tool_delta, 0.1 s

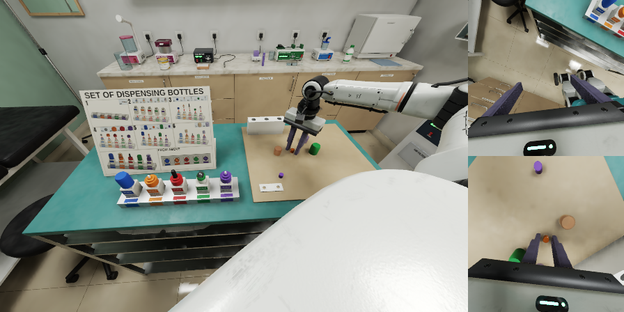R 250 458 482, 0 100 1, -72 0 69, 30. L -404 231 -52, 0 100 0, 81 0 59, 128. Base. Head -36 46. Camera 481, 0 72 69, 100 0 0

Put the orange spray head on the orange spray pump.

R500500500500500500480 L500500500 B500500500
